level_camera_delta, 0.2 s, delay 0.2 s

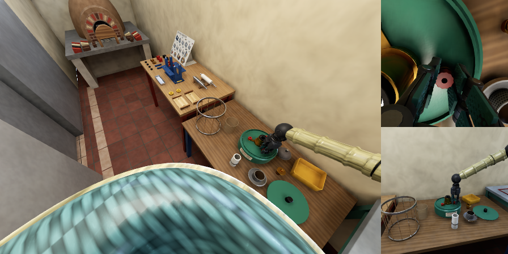R 521 807 414, 0 100 0, -10 0 -99, 23. Base. Camera 1624, 0 79 61, 100 0 0

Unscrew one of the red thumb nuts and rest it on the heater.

R500500500500404500492
